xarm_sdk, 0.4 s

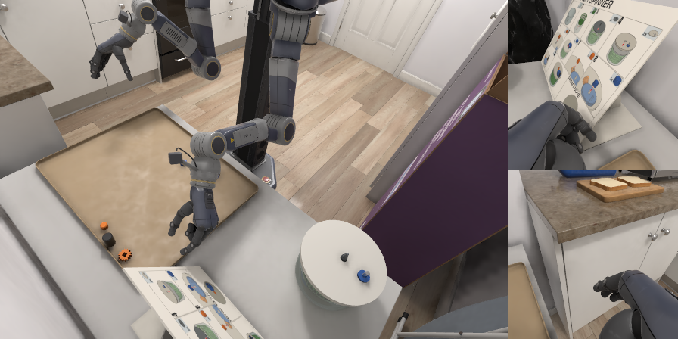R 449 -198 159, 33 38 -86, 67 -74 -7, 96, tips 15 -12 123, 21 106 124, 4 106 125, -13 107 122, -28 104 102. L 631 402 99, 66 -11 -74, -14 -99 2, 25, tips 15 -19 124, 15 -75 125, 6 -43 75, -10 -40 66, -21 -39 59. Base. Camera 786 674 726, -55 -37 -75, -68 72 14
right.set_servo_cartesian([448.5, -198.3, 159.0, -175.5, -30.3, 40.2])
right.set_gripper_position(850)
right.move_thumb(15.0, -12.0, 123.1)
right.move_index(21.1, 105.7, 124.2)
right.move_middle(4.0, 106.3, 125.3)
right.move_ring(-12.5, 106.7, 121.6)
right.move_little(-28.1, 104.4, 102.2)
left.set_servo_cartesian([631.1, 402.4, 98.7, 178.7, -42.0, -7.4])
left.set_gripper_position(219)
left.move_thumb(15.1, -19.2, 124.4)
left.move_index(15.2, -74.6, 125.4)
left.move_middle(6.2, -43.4, 74.6)
left.move_ring(-10.1, -40.3, 65.7)
left.move_little(-21.4, -39.3, 59.1)
base.move(0.0, 0.0, 0.0)

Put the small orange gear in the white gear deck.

left.set_servo_cartesian([677.7, 335.5, 72.9, 179.9, -41.8, -8.9])
left.set_gripper_position(215)
left.move_thumb(14.9, -19.7, 124.0)
left.move_index(15.0, -73.9, 125.6)
left.move_middle(6.1, -43.6, 74.7)
left.move_ring(-10.2, -40.5, 65.4)
left.move_little(-21.5, -39.6, 58.4)
